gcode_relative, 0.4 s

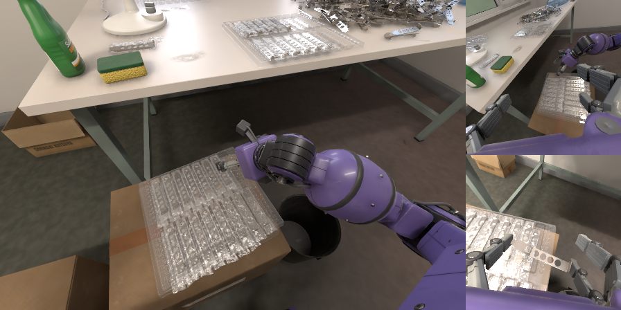R 609 -135 541, 66 17 -73, 22 -98 -3, 116. L 492 208 833, 46 -74 -49, -86 -52 -3, 128. Camera 285 -22 982, 59 -18 -78, -29 -96 0

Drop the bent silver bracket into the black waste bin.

T1 G91 G1 X-15.3 Y-62.4 Z-2.7 A3.1 B-0.6 C-4.1 S110.3
T2 G91 G1 X0.0 Y0.1 Z0.0
